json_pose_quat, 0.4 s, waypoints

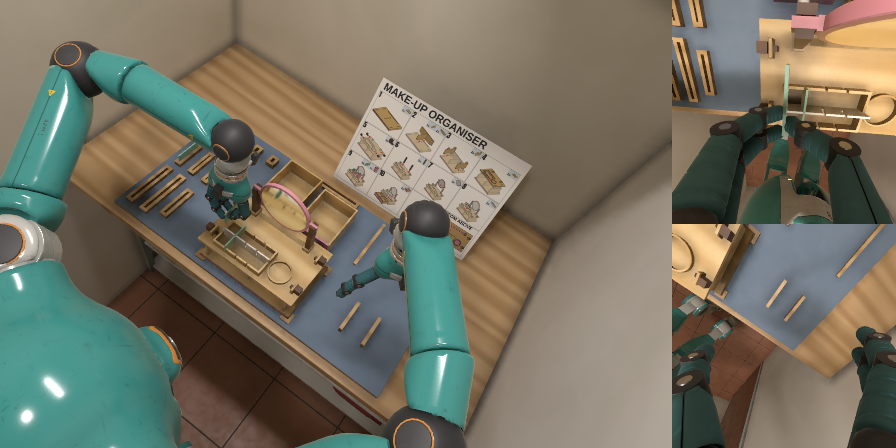R 539 -159 246, -1 -2 -100, 83 -56 0, 126, tips 0 -81 142, 12 80 143, -12 79 144. L 422 181 185, -2 6 -100, 26 -96 -6, 0, tips 0 7 144, 12 -6 146, -12 -6 146. Base. Camera 136 -274 1020, 46 30 -84, 74 -64 17
{"right": {"position": [0.539, -0.159, 0.246], "rotation": [0.006, 0.884, 0.468, -0.006], "gripper": 0.126, "thumb": [0.000, -0.081, 0.142], "index": [0.012, 0.080, 0.143], "middle": [-0.012, 0.079, 0.144]}, "left": {"position": [0.422, 0.181, 0.185], "rotation": [0.032, -0.990, -0.134, 0.007], "gripper": 0.000, "thumb": [0.000, 0.007, 0.144], "index": [0.012, -0.006, 0.146], "middle": [-0.012, -0.006, 0.146]}, "base": [0.000, 0.000, 0.000]}

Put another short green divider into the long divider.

{"right": {"position": [0.539, -0.159, 0.245], "middle": [-0.012, 0.080, 0.143]}, "left": {"position": [0.406, 0.120, 0.182], "rotation": [0.028, -0.991, -0.134, 0.008], "thumb": [0.000, -0.020, 0.126], "index": [0.012, 0.015, 0.134], "middle": [-0.012, 0.017, 0.133]}}
